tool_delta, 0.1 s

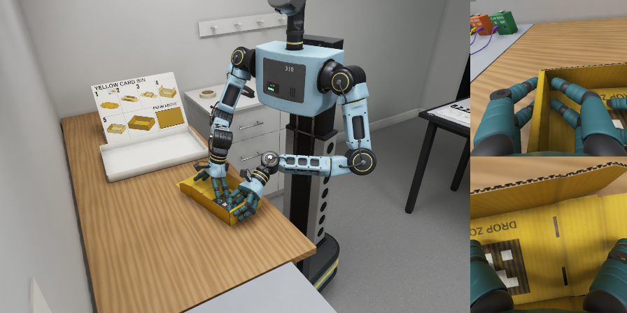R -126 750 1021, -26 95 -16, -54 0 84, 112, tips 19 -95 113, 19 95 113, -19 92 114, -19 -95 112. L -31 717 860, -59 45 -67, -69 15 71, 15, tips 19 12 130, 19 -20 131, -19 -15 130, -19 11 129. Base. Camera 753, -2 50 86, 100 4 0

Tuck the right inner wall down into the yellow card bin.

R501500501501500499500t500507505i500493505m500493505r500508506 L495499505497505501485t500498499i500512496m500508497r500497499 B500500500
